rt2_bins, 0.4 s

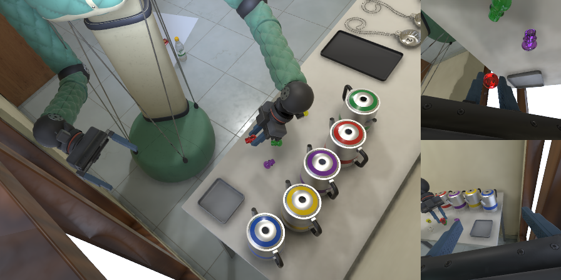R 668 117 281, 49 82 -30, 86 -51 5, 110. L 541 475 95, 4 -60 -80, 100 3 3, 26. Camera 1045 438 981, -51 -10 -86, 9 98 -16

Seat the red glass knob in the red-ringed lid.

0 128 128 128 128 128 128 0 135 170 172 197 99 104 217
